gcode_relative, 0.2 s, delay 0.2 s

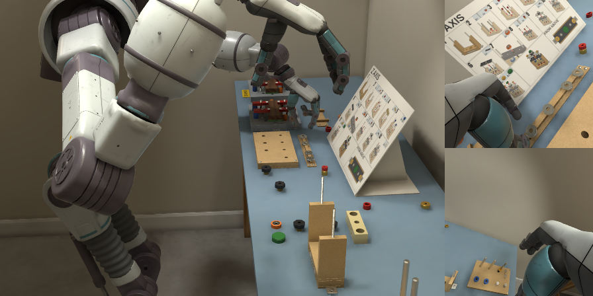R 470 -601 1351, 1 1 -100, 96 -26 1, 119, tips 21 -14 152, 30 130 154, 6 130 155. L 625 355 863, -1 0 -100, -93 37 1, 17, tips 21 -32 153, 23 -84 155, 9 -54 93. Base. Camera 331 -1613 1696, 0 91 -42, 100 -2 -3

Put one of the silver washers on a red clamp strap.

T2 G91 G1 X0.0 Y0.0 Z0.0 A0.0 B0.0 C0.0 S16.5
